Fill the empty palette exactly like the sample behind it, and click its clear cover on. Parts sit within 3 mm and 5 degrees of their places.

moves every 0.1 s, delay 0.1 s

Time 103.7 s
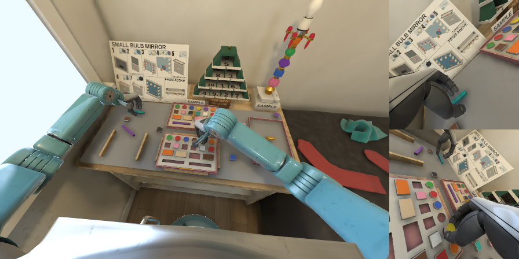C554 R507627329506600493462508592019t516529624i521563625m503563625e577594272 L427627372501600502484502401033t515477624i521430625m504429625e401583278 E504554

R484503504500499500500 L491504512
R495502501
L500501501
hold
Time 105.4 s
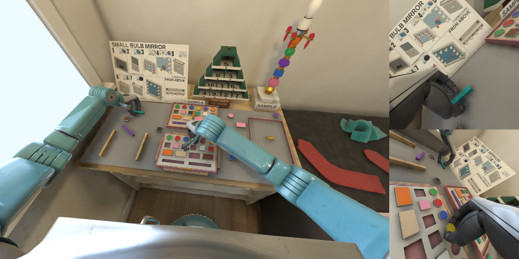C554 R501631331500600501460499592019t516528625i521563625m503562625e571596271 L423634377500600502484502401030t515476624i521431625m504431625e405582282 E504554

hold
Rt500511497i500495499m501497499 Lt500498500i500502500m500502500
Rt500504500i500498500m500499500 Lt500496500i500504500m500504500
Rt500499500i500501500m500501500 L499500501m500504500
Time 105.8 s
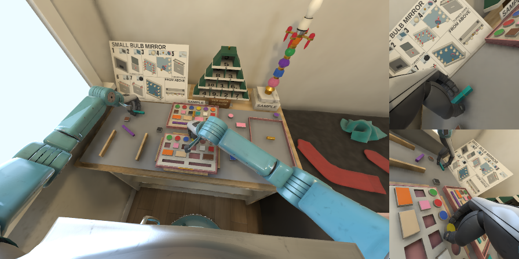C554 R501631331499600502460498592020t516528625i521563625m504562625e573597270 L423634377500600502484502401028t515475624i521432625m504432625e406582282 E504554

Rt500498500m500501500 Lt500497500i500504500m500504500
Rt500498500i500502500m500502500 L500500500500500499500t500497500i500504500m500504500
R500499500t500498500i500502500m500503500 Li500504500m500504500
R500494500t500495500i500506500m500507500 Lt500497500i500504500m500504500
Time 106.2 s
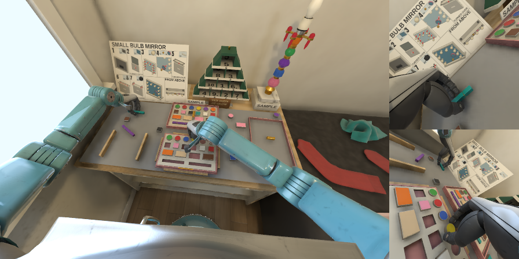C554 R501631331499600502460498592024t516526625i521565625m504564625e573597270 L423634377501600502484502401019t515471624i521437625m504437625e406582282 E504554

R500489501i500506500m500507500 Lt500497500i500504500m500504500
R503488502500502500500 Lt500497500i500504500m500504500
R509490505500505500500t500499500 L500498500t500497500i500504500m500505500
R523493512500512500500 L500491500t500497500i500504500m500505500
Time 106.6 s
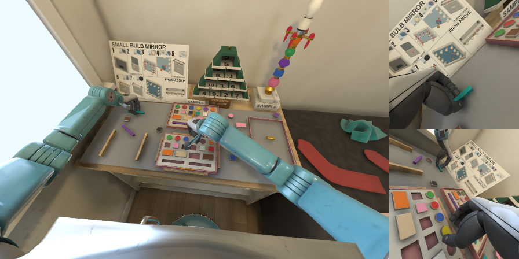C554 R502627332499600502462498592035t515521625i521571625m504571625e573596271 L423634377501600502484502401011t516468624i521441625m504441625e405582282 E504554

R537496520500519500500 L501484500t500501500i500505500m500505500
R551500528500526500500e513497500 L503481498t500498499i500502499m500500499
R559504533500530500500e513496501 L506481494499500500500t500492498i500504498m500501499
R555506531500529500500e509496502 L517485484t501485496i499505497m500501498
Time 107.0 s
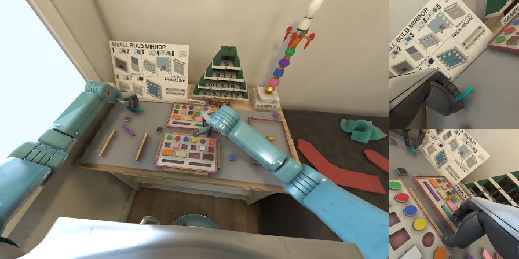C554 R519626341499600502492498600035t515521625i521571625m504572625e577595271 L424628376501600502484502401009t516469624i521444625m504444625e404581281 E504554

R546506524500524499500 L530489474498499499500m500503498
R529504516500515499500 L541494464i499508497m500505498e494510485
R515503508500508499500 L548497458497499498500
R506502503 L552499454497500498500
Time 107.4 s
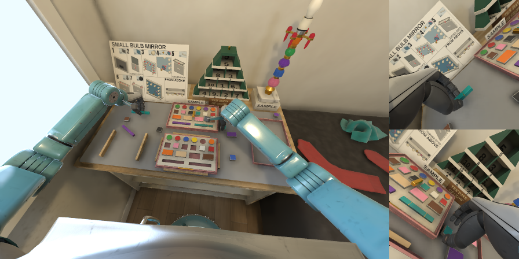C554 R536628350500600502522498597035t515521625i521571625m504572625e579594272 L440623362502600500485500401007t516466624i521443625m504444625e401585275 E504554

R501501501501501500500 L554499453497500498500
R500500500 L554500453497499498500
L553500453497499498500
L553501453497500498500
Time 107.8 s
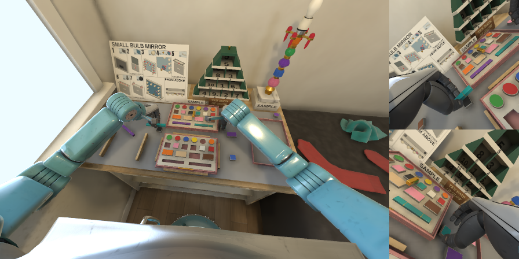C554 R537628351500600502523498597035t515521625i521571625m504572625e579594272 L460623344504600497486497401007t516466624i521443625m504444625e404591271 E504554

L554500454497500499500
L554501454497499499500
L553502453497499498500
L552505454497499498500e536515493
